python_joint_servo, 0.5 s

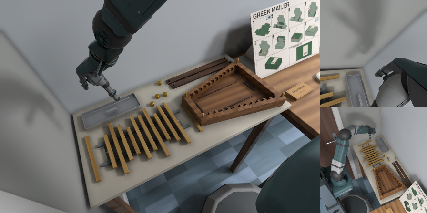R joints -34 33 98 12 -1, 570 359 222, 0 0 -100, 83 56 0, 72, tips 15 -12 123, 16 105 124, 6 44 78. Torso joints 686. Base. Camera 142 357 594, 58 -25 -78, -49 -87 -9
arm.servo_j([-0.589, 0.579, 1.702, 0.215, -0.009])
arm.gripper.move(0.072)
arm.move_thumb(0.015, -0.012, 0.123)
arm.move_index(0.016, 0.105, 0.124)
arm.move_middle(0.006, 0.044, 0.078)
torso.move(0.686)
base.move(0.000, 0.000, 0.000)

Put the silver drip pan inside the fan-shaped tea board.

arm.servo_j([-0.571, 0.623, 1.693, 0.162, 0.093])
arm.gripper.move(0.043)
arm.move_thumb(0.015, 0.008, 0.124)
arm.move_index(0.016, 0.083, 0.125)
arm.move_middle(0.006, 0.043, 0.074)
